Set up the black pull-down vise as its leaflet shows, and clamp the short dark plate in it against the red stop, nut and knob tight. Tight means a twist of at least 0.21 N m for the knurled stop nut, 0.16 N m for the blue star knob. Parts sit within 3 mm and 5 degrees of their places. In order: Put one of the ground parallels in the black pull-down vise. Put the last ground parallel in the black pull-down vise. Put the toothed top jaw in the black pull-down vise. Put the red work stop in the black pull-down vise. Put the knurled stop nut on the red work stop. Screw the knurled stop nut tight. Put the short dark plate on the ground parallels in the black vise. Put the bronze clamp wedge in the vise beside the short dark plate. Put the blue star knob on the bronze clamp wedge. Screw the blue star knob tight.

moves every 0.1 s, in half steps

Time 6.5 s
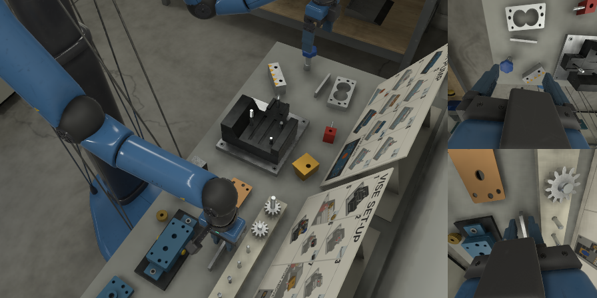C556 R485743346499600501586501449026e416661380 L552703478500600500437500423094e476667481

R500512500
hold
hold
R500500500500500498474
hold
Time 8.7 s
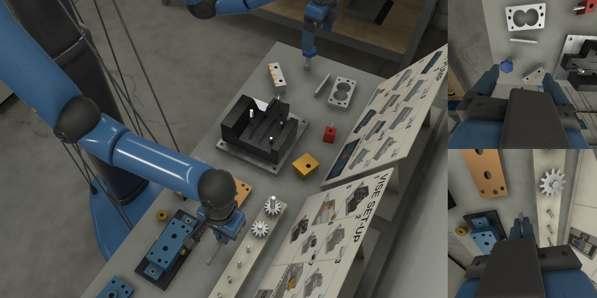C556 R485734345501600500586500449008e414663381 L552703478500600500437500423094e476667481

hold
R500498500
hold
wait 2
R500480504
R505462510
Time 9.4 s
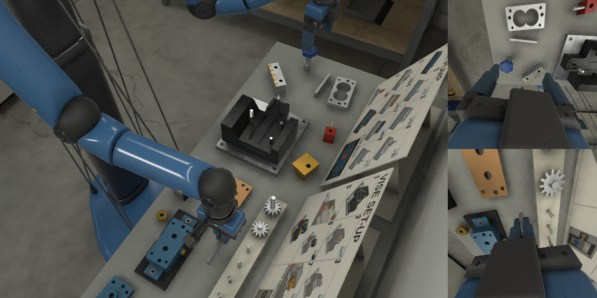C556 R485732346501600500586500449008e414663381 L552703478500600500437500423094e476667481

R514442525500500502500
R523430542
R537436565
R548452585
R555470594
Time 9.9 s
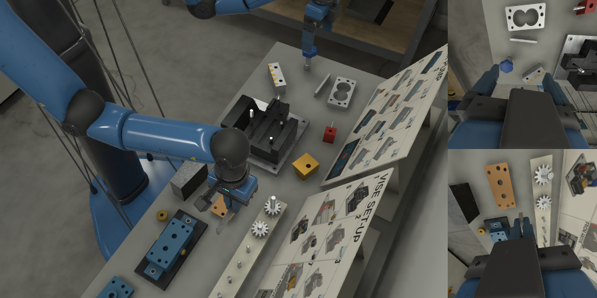C556 R492718357500600500586500449008e418662386 L552703478500600500437500423094e476667481

R557484598502500500500
R556494602
R558498602
R557498600
R555496600
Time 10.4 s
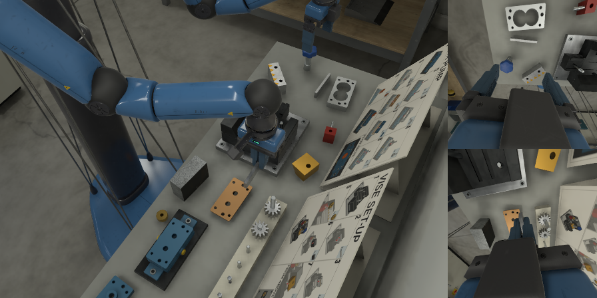C556 R508715385499600500586501449008e430656394 L552703478500600500437500423094e476667481

R552498604
R546498605
R532498606
R512500605
R485510595
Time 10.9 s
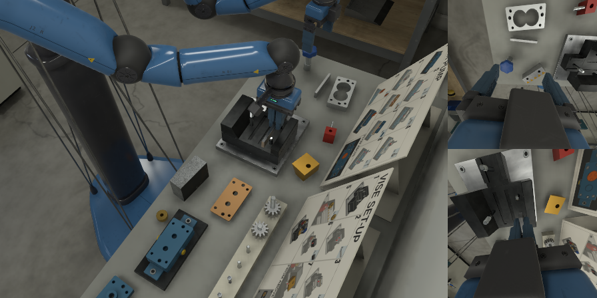C556 R520715414499600500586501449008e441646407 L552703478500600500437500423094e476667481

R466524581
R462538555
R470546530
R485538513
R494524504
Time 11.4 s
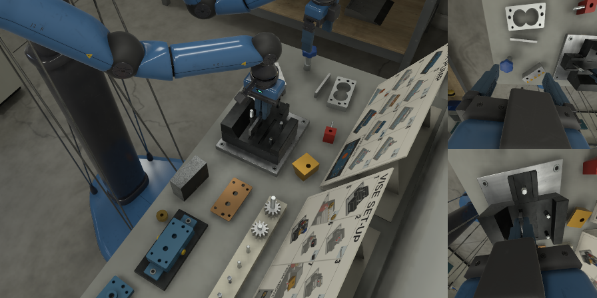C556 R512725430500600501586501449008e436650413 L552703478500600500437500423094e476667481

hold
R500500500
hold
hold
hold
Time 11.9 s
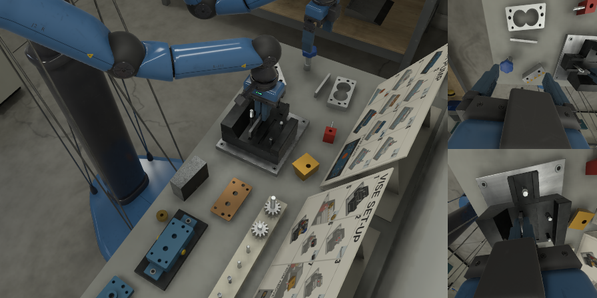C556 R512726430500600501586501449008e436650413 L552703478500600500437500423094e476667481

hold
R500502500
R500504500
R498508498498502500500
R498510498
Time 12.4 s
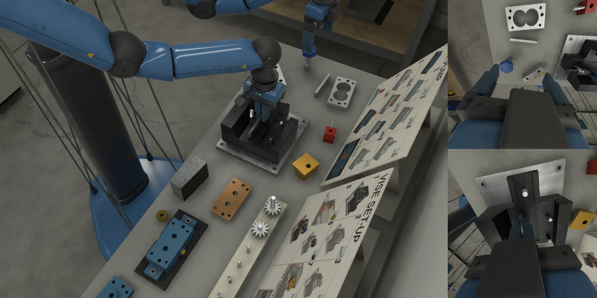C556 R512727430500600500585500448008e436649413 L552703478500600500437500423094e476667481

R498510500
R498510500
R500508500
R500504500
hold
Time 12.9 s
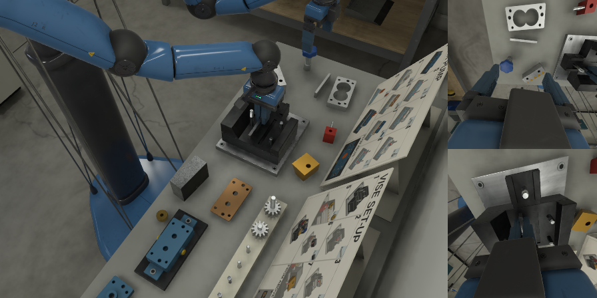C556 R512730430500600500585500448008e437649413 L552703478500600500437500423094e476667481

hold
R498502500500500500514
R498502500500500500509
hold
hold
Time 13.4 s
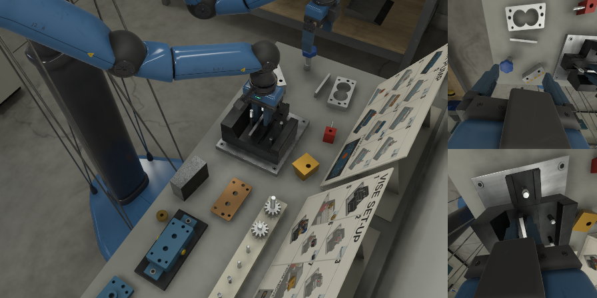C556 R512730430500600500585500448022e437649413 L552703478500600500437500423094e476667481

hold
hold
hold
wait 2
R500482498 L502504498500510500500
R500460498 L504512496500524500500
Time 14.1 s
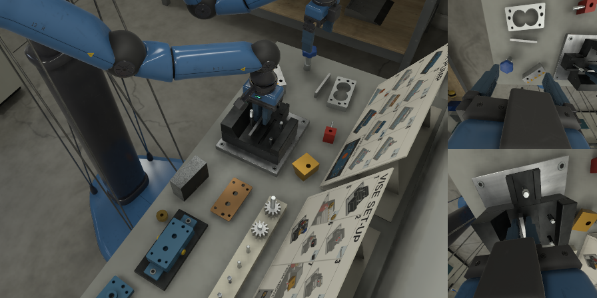C556 R512730430500600500585500448017e436650413 L552703478500600500436500423094e476667481

R500432500 L506522494500542500500
R498408498 L509532489500558500500
R487402489 L511542487500568500500
R474412476500502502500 L511548487500574498460
R453440457 L511550487500576498460
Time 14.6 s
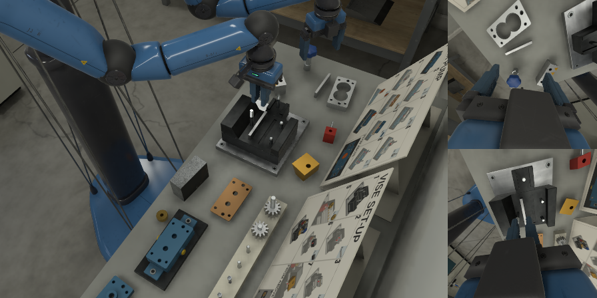C556 R509706427500600500585500447017e431654411 L555713475500600500404500471094e476667480

R433468439500502502500 L511552487500576500460
R418490424500502500500 L513550487500576500500
R412500418500504498500 L511550485500574498460
R412504418500504498500 L509548487500566498460
R412506418500504498500 L507544491500556500472
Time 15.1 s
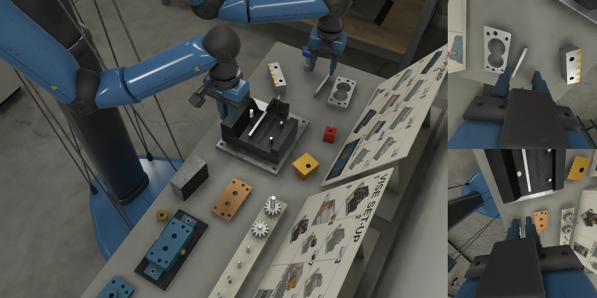C556 R488702408502600501584499445017e410666402 L558728472500600500408500539040e479666479

R412506418498504498500 L506534496500538500500
R412504418498504498500 L504522498500520498500
R412504418 L502510498
R412506418498502500500
R412506418496504500500 L498500500500500500500
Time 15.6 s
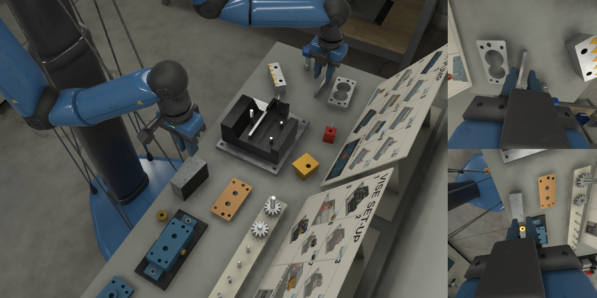C556 R464703386504600500582497443017e387672397 L559733471500600500417500556026e480666479

R412504416
R412504416498504502500
R412506418
R412506418496504504500
R412504418496504504500
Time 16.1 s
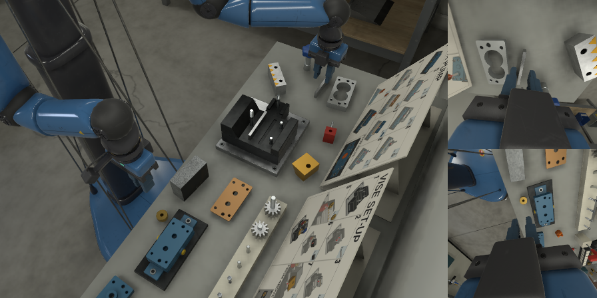C556 R442704365504600499580497440017e373672402 L559733471500600500417500556026e480666479

R412504418496504502500
R412504416496504500500
R410506416492504499500
R414506420490504495500
R425506431497502488500
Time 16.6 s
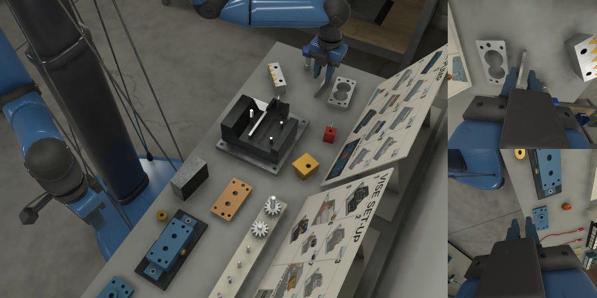C556 R416705341506600495577492437017e372672408 L559733471500600500417500556026e480666479

R438506444507502479500
R461510465518500471500
R483510483526498468500
R496508496522498474500
R500504500513500485500
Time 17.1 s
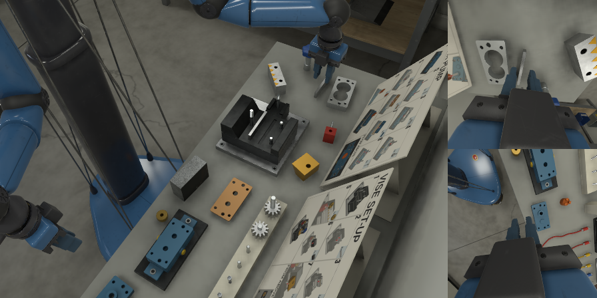C556 R407707333529595509575484435017e377672403 L559733471500600500417500556026e480666479

R500502502506500494500
hold
hold
hold
L500506500
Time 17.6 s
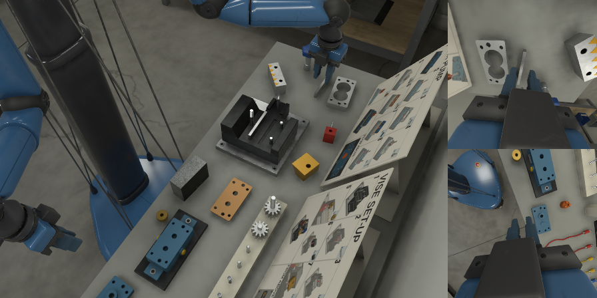C556 R407708334533593513574483435017e377673402 L559733471500600500417500556026e480666479

L502514500
L502524500
L502532500
L502534500498502500500
L502530500
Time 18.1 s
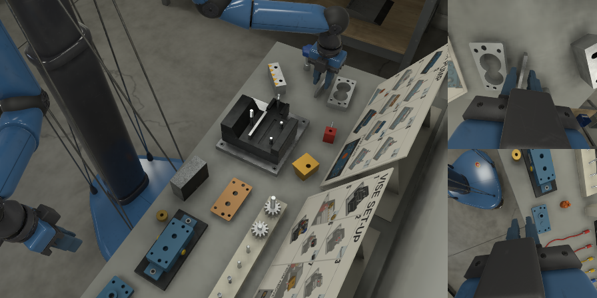C556 R407708334533593513574483435017e377673402 L560740471500600500418500557026e482665479

L500520500500500500500
L498512500
hold
L500500500
L500498500500500500474
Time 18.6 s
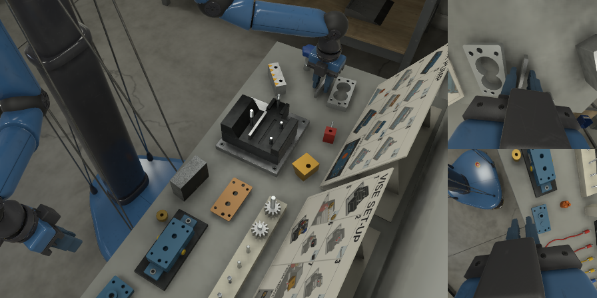C556 R407708334533593513574483435017e377673402 L560744471500600500418500557026e483665479

hold
L500500500
hold
hold
hold
L500498500
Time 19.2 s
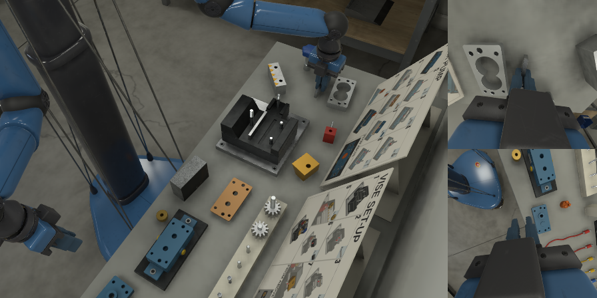C556 R407708334533593513574483435017e377673402 L560744471500600500418500557008e483665479

L500492500
L500482500
L500468500
L498458500
L498460500
